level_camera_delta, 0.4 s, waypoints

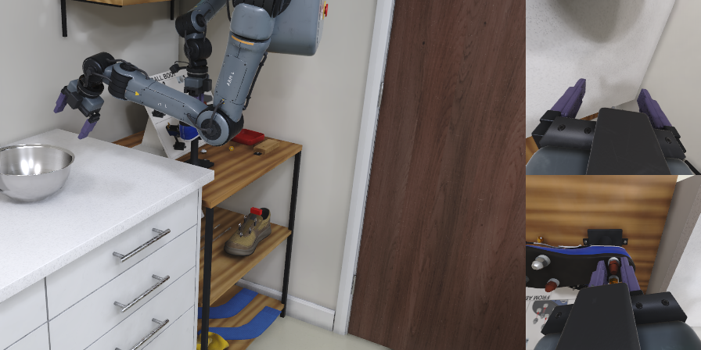R -178 580 1953, 0 100 0, -30 0 -95, 27. L -499 544 1667, -48 83 30, -73 -56 39, 94. Base. Camera 787, 3 37 93, 100 -7 0

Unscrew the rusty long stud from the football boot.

R500500500500607500500 L500500500 B500500500
